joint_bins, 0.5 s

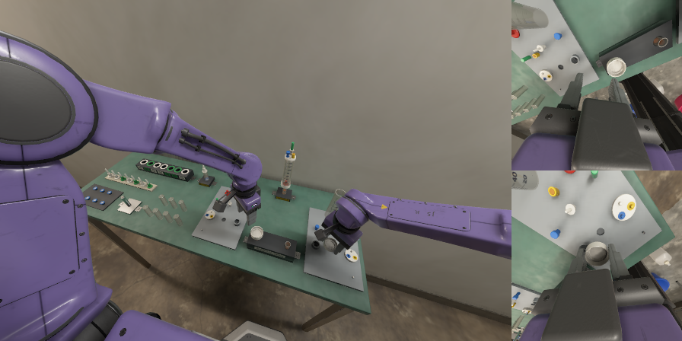R joints 119 40 48 115 82 72 -96, 440 -161 73, 0 0 -100, -65 -76 0, 42. L joints 155 4 22 117 -5 -49 4, 429 131 151, 0 0 -100, -66 -75 0, 50. Torso joints 781. Base. Camera 129 20 644, 71 19 -68, 25 -97 0

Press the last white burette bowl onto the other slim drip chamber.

128 100 146 127 137 133 100 82 97 142 90 77 138 111 134 56 128 128 128 128
